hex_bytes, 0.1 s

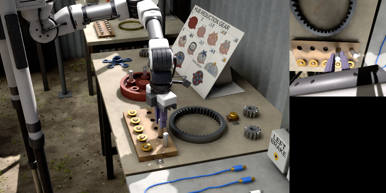R 45 646 952, 1 100 0, 49 0 -87, 17. Base. Camera 726, -1 50 87, 100 1 0

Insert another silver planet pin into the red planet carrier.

838728790800800800ED6800800800
